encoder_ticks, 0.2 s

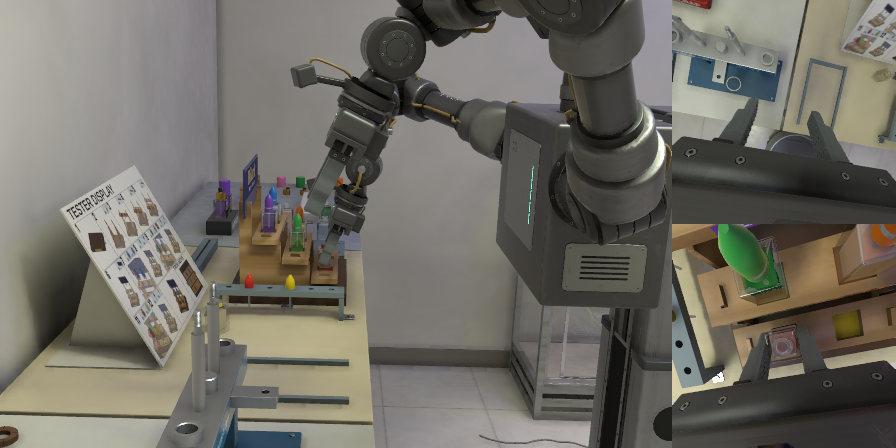R joints 111 50 -118 136 -69 -20 -8, 463 -315 81, 38 0 -93, 0 -100 0, 32. L joints 156 42 -123 130 -69 20 -7, 457 290 333, 42 0 -91, 0 -100 0, 62. Torso joints 713. Base. Camera 416 1228 529, 2 -97 -24, -100 -2 2
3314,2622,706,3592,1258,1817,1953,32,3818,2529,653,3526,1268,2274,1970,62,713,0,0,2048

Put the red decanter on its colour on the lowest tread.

3307,2621,705,3590,1260,1810,1951,0,3818,2529,653,3527,1268,2275,1970,62,713,0,0,2048
